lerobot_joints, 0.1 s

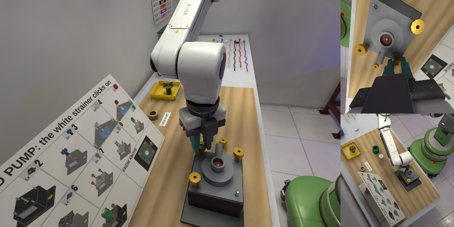R joints 29 98 -114 108 -90 65 137, 707 147 139, 0 0 -100, 86 51 0, 23. Torso joints 446. Base. Camera 691 446 494, 23 -74 -63, -97 -21 -10
{"j1.pos": 29.2, "j2.pos": 97.8, "j3.pos": -113.9, "j4.pos": 108.4, "j5.pos": -89.8, "j6.pos": 64.8, "j7.pos": 136.8, "grip.pos": 25, "t1.pos": 446.4, "forward.pos": 0.0, "left.pos": 0.0, "turn_left.pos": 0.0}

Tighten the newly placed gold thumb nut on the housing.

{"j1.pos": 29.2, "j2.pos": 97.8, "j3.pos": -113.9, "j4.pos": 108.4, "j5.pos": -89.7, "j6.pos": 64.9, "j7.pos": 136.7, "grip.pos": 35, "t1.pos": 446.4, "forward.pos": 0.0, "left.pos": 0.0, "turn_left.pos": 0.0}
